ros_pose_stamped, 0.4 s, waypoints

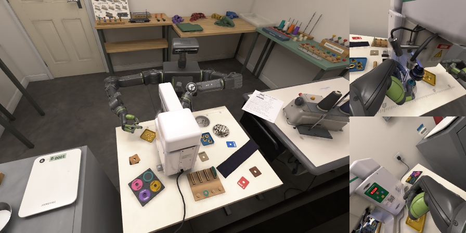R 584 -286 857, 34 92 -18, 94 -35 0, 0, tips 21 44 80, 17 48 125, 6 44 74, -10 40 66, -22 39 60. L 509 -125 828, 18 -75 -63, -98 -21 -2, 13, tips 18 -27 106, 17 -67 108, 6 -43 74, -10 -41 65, -22 -39 59. Base. Camera 1123 -174 1515, -68 9 -73, 8 100 4
right_pose: {position: {x: 0.5844, y: -0.2856, z: 0.8566}, orientation: {x: -0.630, y: -0.438, z: -0.526, w: 0.368}}
right_gripper: {position: 0.0000}
right_thumb: {thumb_x: 0.0210, thumb_y: 0.0443, thumb_z: 0.0802}
right_index: {index_x: 0.0174, index_y: 0.0481, index_z: 0.1246}
right_middle: {middle_x: 0.0060, middle_y: 0.0436, middle_z: 0.0744}
right_ring: {ring_x: -0.0101, ring_y: 0.0403, ring_z: 0.0663}
right_little: {little_x: -0.0224, little_y: 0.0386, little_z: 0.0596}
left_pose: {position: {x: 0.5095, y: -0.1246, z: 0.8281}, orientation: {x: 0.701, y: -0.570, z: 0.339, w: 0.261}}
left_gripper: {position: 0.0134}
left_thumb: {thumb_x: 0.0178, thumb_y: -0.0268, thumb_z: 0.1065}
left_index: {index_x: 0.0172, index_y: -0.0671, index_z: 0.1076}
left_middle: {middle_x: 0.0063, middle_y: -0.0433, middle_z: 0.0738}
left_ring: {ring_x: -0.0099, ring_y: -0.0410, ring_z: 0.0649}
left_little: {little_x: -0.0217, little_y: -0.0391, little_z: 0.0592}
base: {forward: 0.0000, left: 0.0000, turn_left: 0.000}

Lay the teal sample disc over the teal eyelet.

right_pose: {position: {x: 0.5844, y: -0.2850, z: 0.8568}, orientation: {x: -0.630, y: -0.438, z: -0.526, w: 0.368}}
right_thumb: {thumb_x: 0.0205, thumb_y: 0.0443, thumb_z: 0.0804}
right_index: {index_x: 0.0174, index_y: 0.0480, index_z: 0.1250}
right_middle: {middle_x: 0.0061, middle_y: 0.0433, middle_z: 0.0753}
right_little: {little_x: -0.0224, little_y: 0.0386, little_z: 0.0595}
left_pose: {position: {x: 0.4962, y: -0.0648, z: 0.8328}, orientation: {x: 0.701, y: -0.570, z: 0.339, w: 0.261}}
left_gripper: {position: 0.0133}
left_thumb: {thumb_x: 0.0177, thumb_y: -0.0268, thumb_z: 0.1064}
left_index: {index_x: 0.0170, index_y: -0.0670, index_z: 0.1075}
left_middle: {middle_x: 0.0063, middle_y: -0.0435, middle_z: 0.0735}
left_ring: {ring_x: -0.0099, ring_y: -0.0400, ring_z: 0.0655}
left_little: {little_x: -0.0215, little_y: -0.0392, little_z: 0.0593}
base: {forward: -0.0001, left: 0.0000, turn_left: 0.000}
